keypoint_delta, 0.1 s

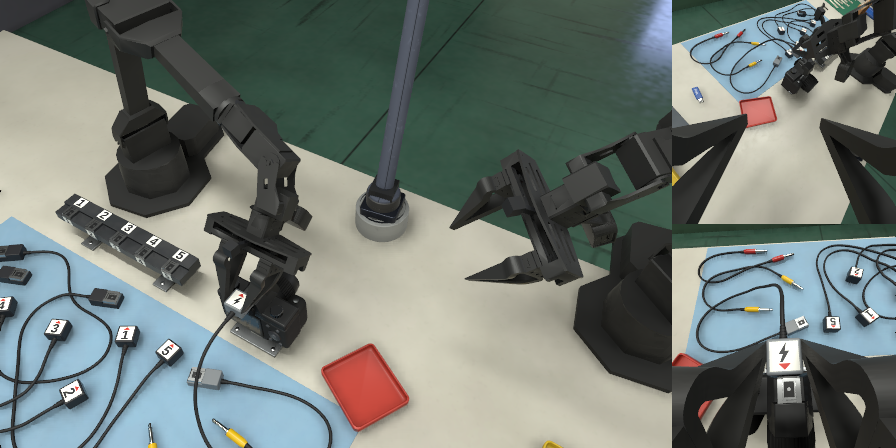R -141 630 411, -32 80 -52, -86 -1 51, 29. L 153 491 388, -69 72 5, -16 -21 97, 66. Camera 1623, -1 75 66, 100 1 0

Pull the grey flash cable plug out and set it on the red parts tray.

R496498491495500503504500498 L500500500
